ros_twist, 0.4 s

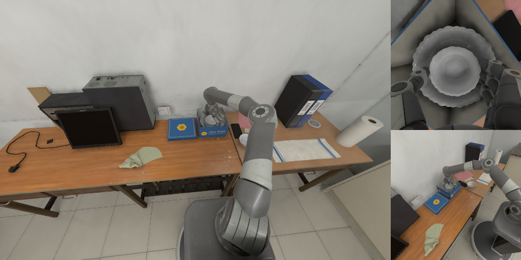R 792 -63 858, 16 -16 -97, -71 -70 0, 113, tips 0 -72 175, 30 59 178, 0 64 177, -30 56 178. Base. Head -5 48. Camera 19 149 1602, 67 -6 -74, -9 -100 0

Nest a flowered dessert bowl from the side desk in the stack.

twist: {linear: {x: -0.012, y: -0.015, z: 0.126}, angular: {x: 0.00, y: 0.00, z: 0.00}}
gripper: {position: 0.132}
thumb: {thumb_x: 0.000, thumb_y: -0.027, thumb_z: 0.000}
index: {index_x: 0.000, index_y: 0.040, index_z: 0.000}
middle: {middle_x: 0.000, middle_y: 0.033, middle_z: 0.000}
ring: {ring_x: 0.000, ring_y: 0.047, ring_z: 0.000}
cmd_vel: {linear: {x: 0.000, y: 0.000}, angular: {z: 0.000}}
head: {pan: 0.00, tilt: 0.00}
